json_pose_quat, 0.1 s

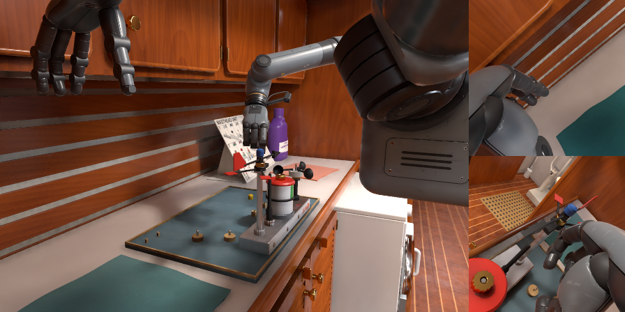R 437 -177 219, -1 4 -100, -35 94 4, 18, tips 17 23 108, 26 70 109, 6 44 75, -13 40 67. L 428 335 398, 1 0 -100, -100 0 -1, 96, tips 17 13 122, 29 -106 123, 6 -107 125, -18 -107 121. Base. Camera 48 630 390, 49 -85 -20, -87 -50 -1
{"right": {"position": [0.437, -0.177, 0.219], "rotation": [0.000, 0.177, -0.984, -0.018], "gripper": 0.018, "thumb": [0.017, 0.023, 0.108], "index": [0.026, 0.070, 0.109], "middle": [0.006, 0.044, 0.075], "ring": [-0.013, 0.040, 0.067]}, "left": {"position": [0.428, 0.335, 0.398], "rotation": [0.001, -0.707, 0.707, -0.003], "gripper": 0.096, "thumb": [0.017, 0.013, 0.122], "index": [0.029, -0.106, 0.123], "middle": [0.006, -0.107, 0.125], "ring": [-0.018, -0.107, 0.121]}, "base": [0.000, 0.000, 0.000]}

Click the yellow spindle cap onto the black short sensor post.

{"right": {"position": [0.468, -0.220, 0.183], "rotation": [0.001, 0.165, -0.986, -0.017], "ring": [-0.013, 0.040, 0.066]}, "left": {"position": [0.429, 0.335, 0.398]}}
